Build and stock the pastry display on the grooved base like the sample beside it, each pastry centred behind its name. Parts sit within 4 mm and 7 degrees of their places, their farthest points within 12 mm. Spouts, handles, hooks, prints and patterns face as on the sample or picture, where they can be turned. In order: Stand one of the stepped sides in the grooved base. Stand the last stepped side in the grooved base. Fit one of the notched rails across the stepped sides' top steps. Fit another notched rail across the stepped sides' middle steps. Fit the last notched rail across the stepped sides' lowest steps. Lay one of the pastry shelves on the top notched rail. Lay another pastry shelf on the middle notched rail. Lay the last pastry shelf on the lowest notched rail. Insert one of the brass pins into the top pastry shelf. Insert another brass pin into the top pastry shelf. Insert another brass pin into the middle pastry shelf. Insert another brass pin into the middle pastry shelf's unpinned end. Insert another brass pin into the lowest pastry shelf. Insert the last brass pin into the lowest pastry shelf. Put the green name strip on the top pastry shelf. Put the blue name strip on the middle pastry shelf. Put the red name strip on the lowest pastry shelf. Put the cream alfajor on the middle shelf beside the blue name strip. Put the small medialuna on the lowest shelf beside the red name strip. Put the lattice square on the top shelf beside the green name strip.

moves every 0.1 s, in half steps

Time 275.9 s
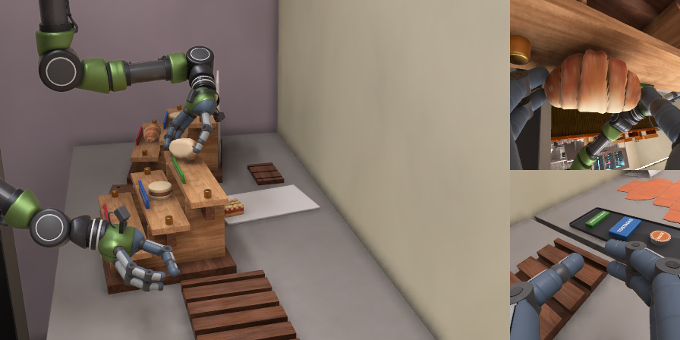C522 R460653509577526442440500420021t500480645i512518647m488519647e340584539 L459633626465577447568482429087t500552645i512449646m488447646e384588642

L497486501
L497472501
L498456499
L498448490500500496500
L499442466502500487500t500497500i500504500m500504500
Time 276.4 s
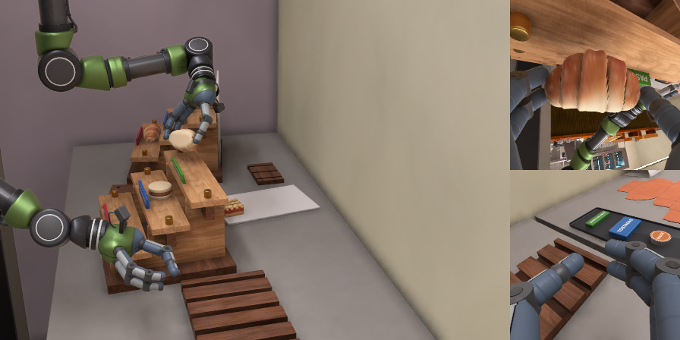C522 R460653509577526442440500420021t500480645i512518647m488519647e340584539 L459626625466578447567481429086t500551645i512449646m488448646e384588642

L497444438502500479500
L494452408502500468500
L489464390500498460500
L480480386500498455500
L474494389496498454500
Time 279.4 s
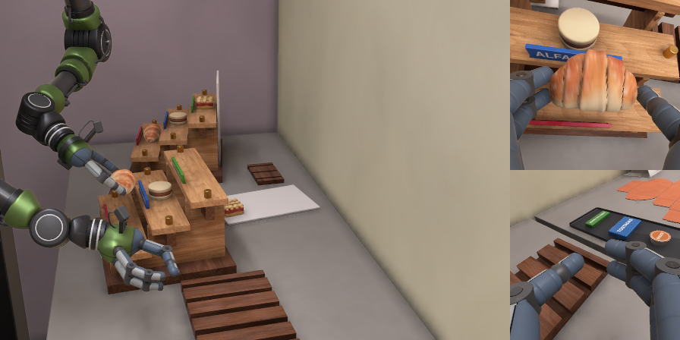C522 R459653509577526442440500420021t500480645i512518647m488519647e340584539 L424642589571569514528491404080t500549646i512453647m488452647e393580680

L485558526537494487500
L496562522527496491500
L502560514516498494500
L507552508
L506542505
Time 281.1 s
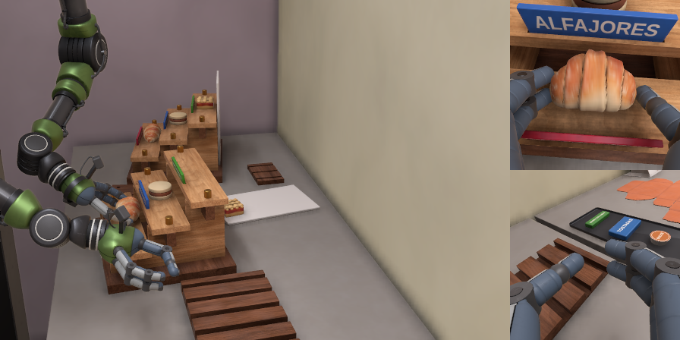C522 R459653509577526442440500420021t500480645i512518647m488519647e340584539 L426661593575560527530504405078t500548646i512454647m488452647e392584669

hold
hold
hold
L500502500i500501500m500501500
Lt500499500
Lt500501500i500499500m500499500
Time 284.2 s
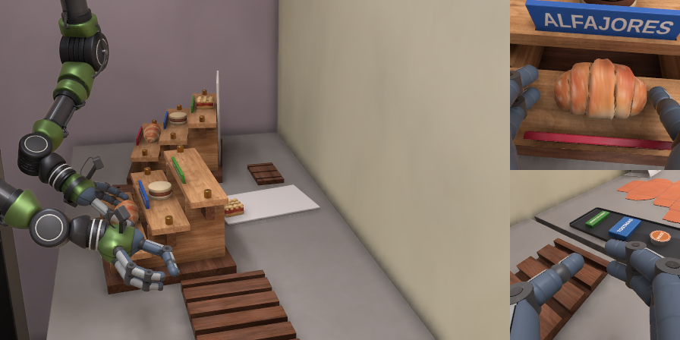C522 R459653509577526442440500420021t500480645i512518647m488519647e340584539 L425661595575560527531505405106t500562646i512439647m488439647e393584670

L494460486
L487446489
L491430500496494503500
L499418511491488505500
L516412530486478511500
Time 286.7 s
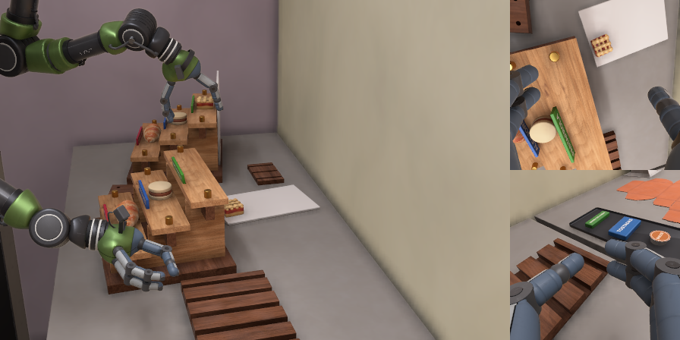C522 R459653509577526442440501420021t500480645i512518647m488519647e340584539 L467614637521596516598479499106t500562646i512439647m488439647e355582653

L602572541484464506500
L598584537486468506500
L589594532486470506500
L578604527487472509500
L566612524488474510500
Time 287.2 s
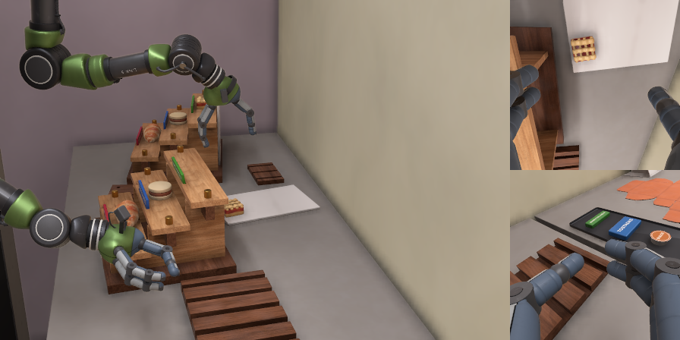C522 R460653509577526442440500420021t500480645i512518647m488519647e340584539 L486634644512599509596486524106t500562646i512439647m488439647e375587644

L548620517488476512500
L530622508488476512500
L504616502488478512500
L487602496490482511500
L474576494492488507500
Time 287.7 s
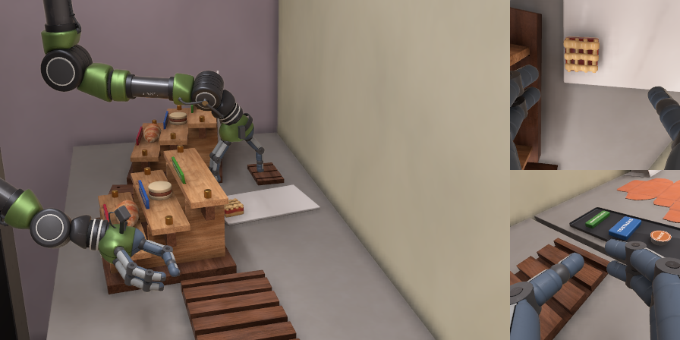C522 R460653509577526442440500420021t500480645i512518647m488519647e340584539 L490659645501600502592498540106t500562646i512439647m488439647e388588643

L474552494496492505500
L479528497
hold
L496502498498498499500
L498498499
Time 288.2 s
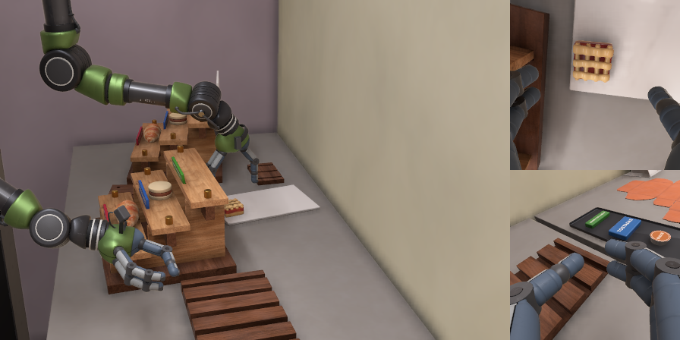C522 R460653509577526442440500420021t500480645i512518647m488519647e340584539 L487664644500600500591500542106t500562646i512439647m488439647e387588643

hold
hold
L497504501t500493500i500508500m500508500
L495510502t500490500i500512500m500512500
L494518504t500490500i500512500m500511500
L492524503502498501500t500490500i500512500m500511500
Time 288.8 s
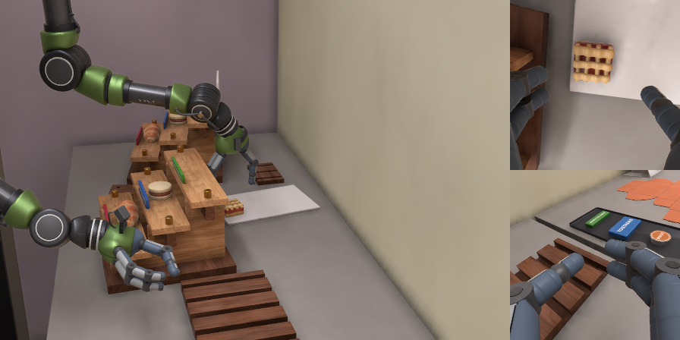C522 R460653509577526442440500420021t500480645i512518647m488519647e340584539 L487665644500600500590500543087t500553646i512450647m488449647e387588643

L492530503t500490500i500505500m500510500
L495532502t500497500i500505500m500505500
L495532502t500496499i500504500m500504500
L495530502t500499499i500502500m500501500
L496528503t500497500i500502500m500502500
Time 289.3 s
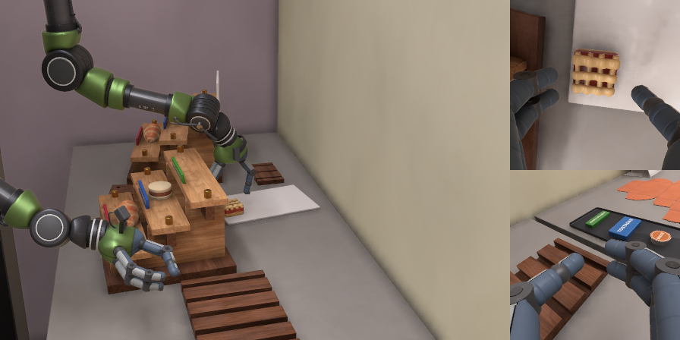C522 R460653509577526442440500420021t500480645i512518647m488519647e340584539 L486672645500600500590500543070t500544645i512458647m488457647e389588643

L497528501
L500526500t500497500i500503500m500502500
L498524499i500502500
L498524499t500499500i500501500
L497522501t500501500i500499500
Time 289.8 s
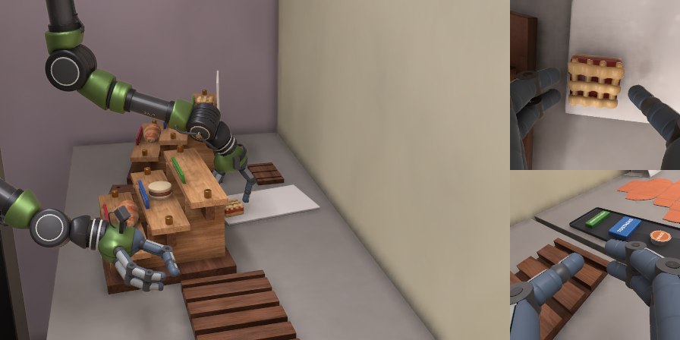C522 R460653509577526442440500420021t500480645i512518647m488519647e340584539 L486678645500600500590500543065t500541645i512460647m488459647e391588643

L497520501t500501500
L497516501
hold
hold
L500500500
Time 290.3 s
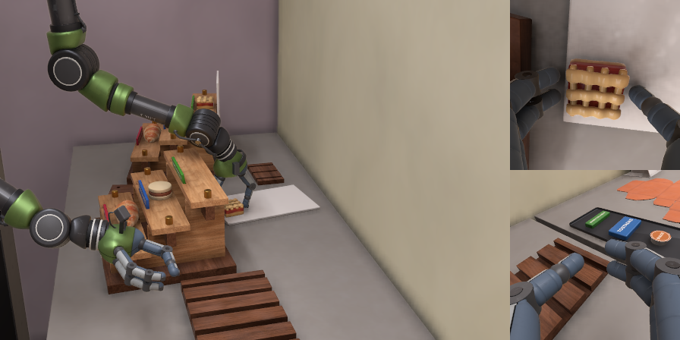C522 R460653509577526442440500420021t500480645i512518647m488519647e340584539 L486681645500600500590500543066t500542645i512459647m488459647e392588642

hold
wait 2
Lt500495500i500505500m500505500
hold
Lt500495500i500505500m500505500
Lt500495500i500505500m500505500
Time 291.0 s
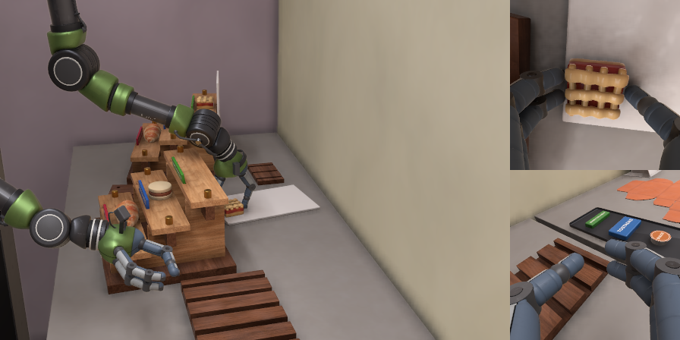C522 R460653509577526442440500420021t500480645i512518647m488519647e340584539 L486681645500600500590500543056t500537645i512464647m488464647e392588642

Lt500495500i500505500m500505500
Lt500495500i500505500m500505500
Lt500495500i500505500m500505500
Lt500499500i500501500m500501500
Lt500497499i500501499m500502499
hold
Li500502499m500503499
Li500503500
hold
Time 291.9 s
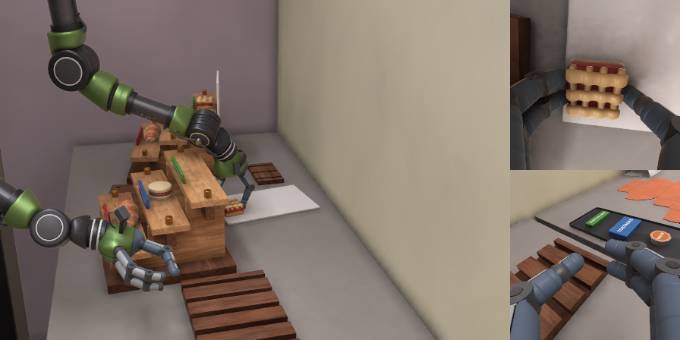C522 R460653509577526442440500420021t500480645i512518647m488519647e340584539 L486681645500600500590500543048t500533645i512468646m488468646e392588642

hold
L497484501
L497468501
L497452501
L498444499
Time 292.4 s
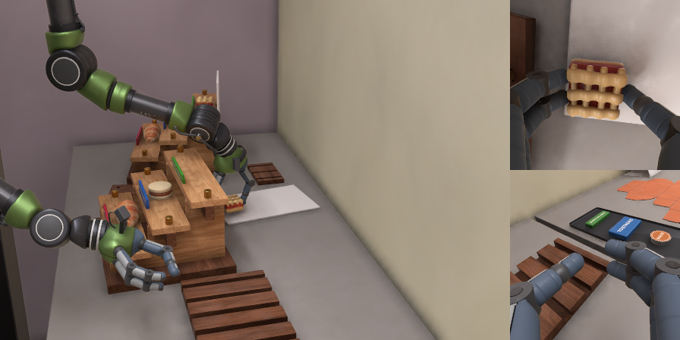C522 R460653509577526442440500420021t500480645i512518647m488519647e340584539 L486677645500600500590500543047t500533645i512468646m488468646e390588643

L507442499504504493500
L518440495508508484500
L527442495513512473500
L532442493518516464500
L534446494517516460500
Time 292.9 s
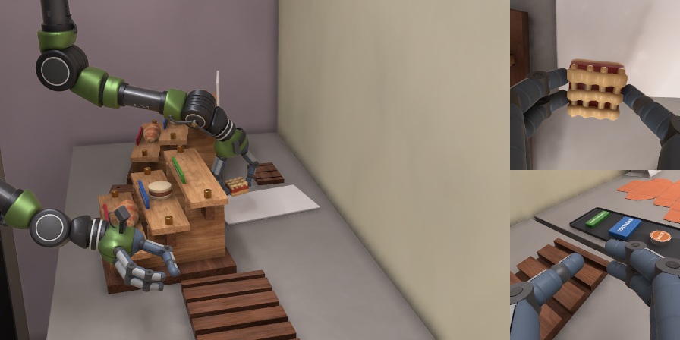C522 R460653509577526442440500420021t500480645i512518647m488519647e340584539 L490665644513599507592485537047t500533645i512468646m488468646e384588643

L531452495518518458500
L529458494516520459500
L525462494515524460500
L521464488511528463500
L516468486510532465500
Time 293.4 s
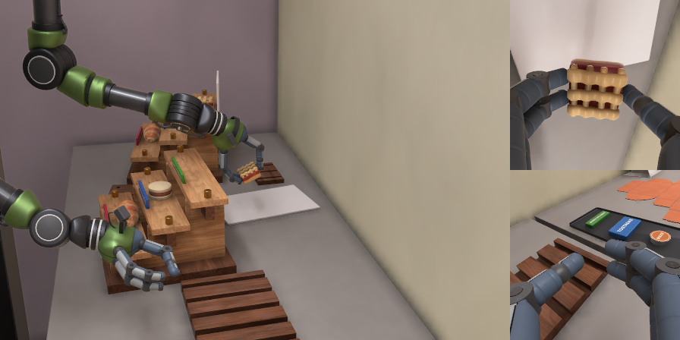C522 R460653509577526442440500420021t500480645i512518647m488519647e340584539 L497656643543589513587455520047t500533645i512469646m488468646e377587644

L512472479508536470500
L506476474506538478500
L502480472505538485500
L498482472503536490500
L496484471503534495500
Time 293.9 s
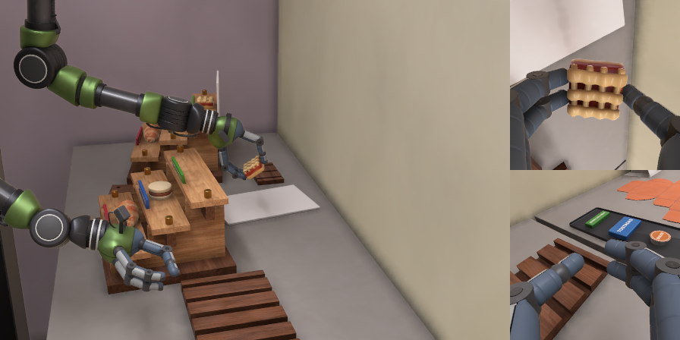C522 R460653509577526442440500420021t500480645i512518647m488519647e340584539 L499651638559581503581441495047t500533645i512469646m488468646e372587644

L494484471502536496500
L489482468504538502500
L484482468503540508500
L480482468505542513500
L477478469506544516500
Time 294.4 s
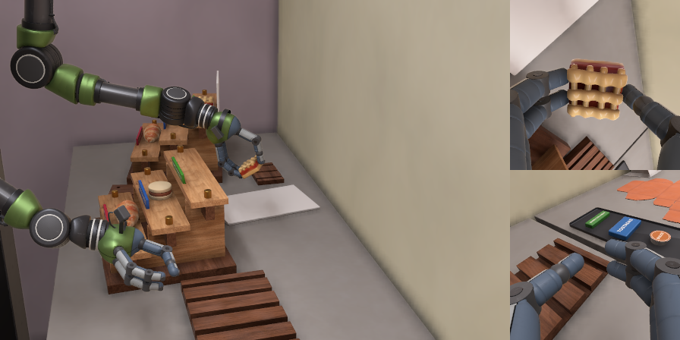C522 R460653509577526442440500420021t500480645i512518647m488519647e340584539 L497647630556582488577443471047t500533645i512469646m488468646e370586643

L476472473508544520500
L474464476509542522500
L472458480513540524500
L470450479515538525500
L467444477516538526500
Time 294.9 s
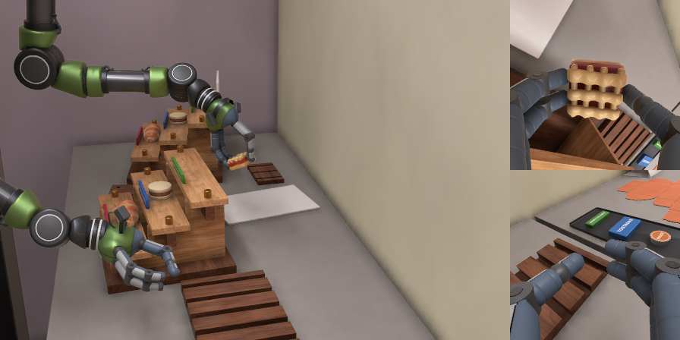C522 R460653509577526442440500420021t500480645i512518647m488519647e340584539 L492640625537591481572458444047t500533645i512469646m488468646e372587642

L462440473516538526500
L458440468517538524500
L454442462518540522500
L449448455519540520500
L442458450519542520500
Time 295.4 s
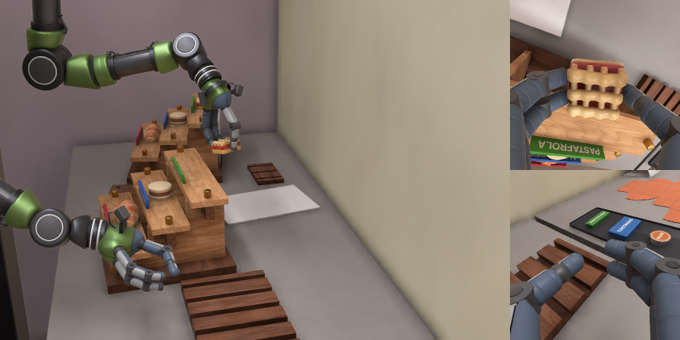C522 R460653509577526442440500420021t500480645i512518647m488519647e340584539 L482628618517598486558479421047t500533645i512469646m488468646e377587643

L438472450520542519500
L435484451519540516500
L437502456518538513500
L442518463516534512500
L459530475511524510500
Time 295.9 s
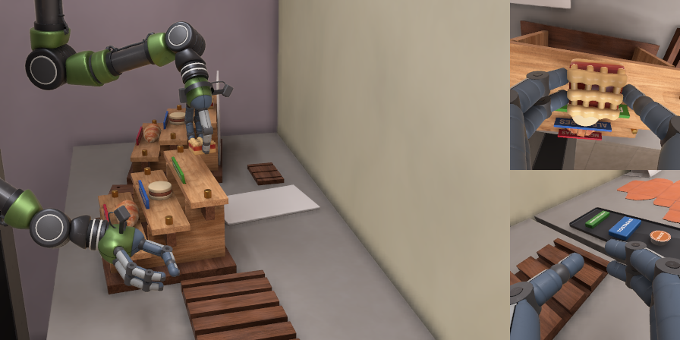C522 R460653509577526442440500420021t500480645i512518647m488519647e340584539 L469626608503600498534497406047t500533645i512469646m488469646e379588645

L476536486
L489528495
hold
hold
hold
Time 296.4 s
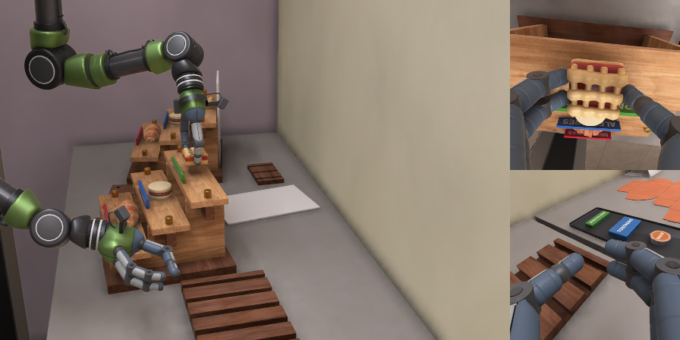C522 R460653509577526442440500420021t500480645i512518647m488519647e340584539 L466631606500600500529500404047t500533645i512469646m488469646e378587645

hold
L499508502
L499516502
L499522502501500498500
L499524502
L498524499
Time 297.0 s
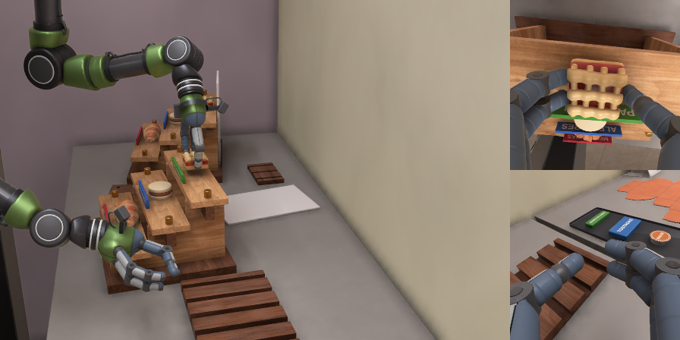C522 R460653509577526442440500420021t500480645i512518647m488519647e340584539 L466634606501600500529500404047t500533645i512469646m488469646e378587645

L498524499
hold
L497508501
hold
hold
